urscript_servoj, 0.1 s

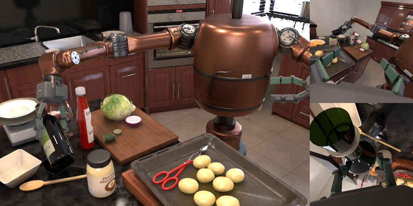R joints 64 72 -46 50 98 -63 -75, 758 -661 187, 60 15 -78, -73 50 -47, 83. L joints 43 52 -12 104 134 -72 132, 531 95 311, -15 -98 -16, -99 15 3, 138. Torso joints 461. Camera 1575 -156 766, -88 -15 -46, -16 99 -1
servoj([1.1216, 1.2624, -0.8099, 0.8777, 1.7145, -1.1013, -1.3028]) # right
rq_move(102) # right
servoj([0.7474, 0.9055, -0.2086, 1.8177, 2.3448, -1.2650, 2.3074]) # left
rq_move(0) # left
set_torso([0.461])

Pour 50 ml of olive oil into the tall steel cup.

servoj([1.1113, 1.2702, -0.8004, 0.8909, 1.7254, -1.0887, -1.2993]) # right
rq_move(145) # right
servoj([0.7454, 0.9061, -0.2071, 1.8189, 2.3461, -1.2653, 2.3065]) # left
